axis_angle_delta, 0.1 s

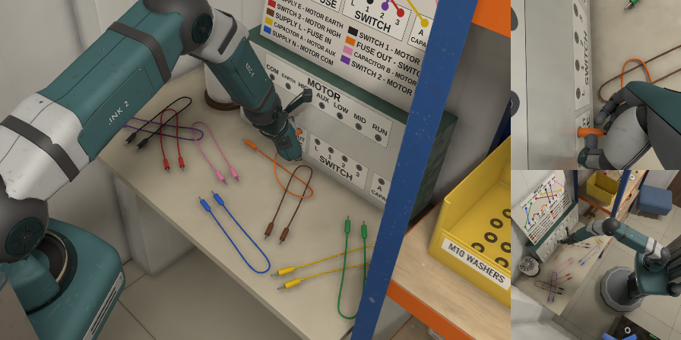R 719 -219 880, 90 7 -43, -38 -37 -85, 9, tips 18 30 107, 18 64 108, 6 44 77. Base. Camera -258 -393 1717, 69 19 -70, 27 -96 1

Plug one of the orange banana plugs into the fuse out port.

position: -3.3 0.4 1.4; rotation: 0.11 -0.30 -0.95 0.5; gripper: 0.9; thumb: 0.0 0.0 0.0; index: 0.0 -0.1 0.0; middle: 0.0 0.0 -0.1
base: 0.0 0.0 0.0
